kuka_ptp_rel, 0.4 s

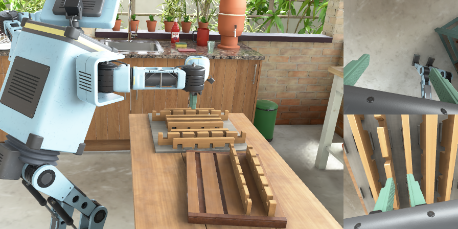R joints 115 43 -92 82 -90 87 75, 583 -288 102, -1 0 -100, -59 -80 0, 24. L joints 9 109 26 112 109 -89 29, 409 437 240, 0 0 -100, 0 -100 0, 110. Torso joints 404. Base. Camera -777 -1238 706, 73 58 -37, 64 -77 5

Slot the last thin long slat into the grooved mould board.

R: PTP_REL {A1 -0.23, A2 -3.45, A3 0.39, A4 -3.45, A5 0.05, A6 -0.14, A7 5.21}
